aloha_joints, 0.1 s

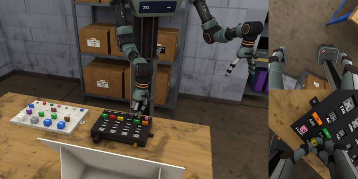R joints 22 -5 67 -10 -86 64, 546 -219 46, 5 -10 -99, 46 -88 11, 0, tips 0 -7 144, 12 12 146, -12 -4 142. L joints 22 20 93 21 -115 91, 509 354 204, 0 0 -100, 0 -100 0, 126, tips 0 75 145, 12 -74 147, -12 -74 147. Torso joints 916. Base. Camera 1396 -466 678, -85 22 -48, 24 97 1
[0.383, 0.353, 1.625, 0.362, -2.004, 1.592, 1.00, 0.000, 0.075, 0.145, 0.012, -0.074, 0.147, -0.012, -0.074, 0.147, 0.387, -0.083, 1.163, -0.173, -1.500, 1.124, 0.00, 0.000, -0.007, 0.144, 0.012, 0.012, 0.146, -0.012, -0.004, 0.142, 0.916, 0.000, 0.000, 0.000]

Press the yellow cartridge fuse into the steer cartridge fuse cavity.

[0.392, 0.346, 1.614, 0.352, -2.005, 1.587, 1.00, 0.000, 0.075, 0.145, 0.012, -0.074, 0.147, -0.012, -0.074, 0.147, 0.392, -0.077, 1.114, -0.167, -1.468, 1.129, 0.00, 0.000, 0.018, 0.128, 0.012, -0.017, 0.132, -0.012, -0.015, 0.134, 0.916, 0.000, 0.000, 0.000]
